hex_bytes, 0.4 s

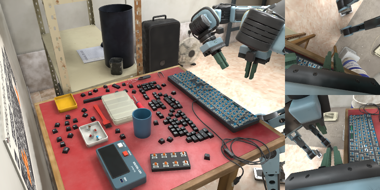R 345 494 996, 48 69 -53, -72 -4 -70, 10. L 435 514 937, -3 100 -3, 70 0 -72, 9. Base. Camera 1346, -1 54 84, 100 2 0

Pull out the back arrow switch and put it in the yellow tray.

7FE800806800800800E8D800800800800800800E9DC92A9B5C0
